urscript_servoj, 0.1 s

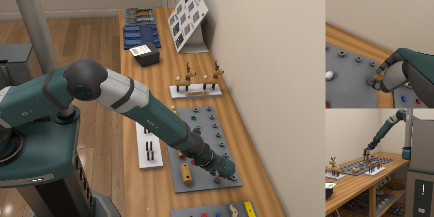R joints -83 55 83 4 16, 124 684 878, -16 6 -99, 35 94 0, 11, tips 15 28 124, 15 66 126, 6 43 74. Torso joints 673. Base. Camera 595 404 1707, -70 10 -71, 13 99 2
servoj([-1.4426, 0.9631, 1.4455, 0.0705, 0.2848])
rq_move(225)
set_thumb([0.015, 0.028, 0.124])
set_index([0.015, 0.066, 0.126])
set_middle([0.006, 0.043, 0.074])
set_torso([0.673])
set_base([0.000, 0.000, 0.0000])

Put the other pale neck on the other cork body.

servoj([-1.4445, 0.9753, 1.4440, 0.0581, 0.2866])
rq_move(226)
set_thumb([0.015, 0.027, 0.124])
set_index([0.015, 0.065, 0.125])
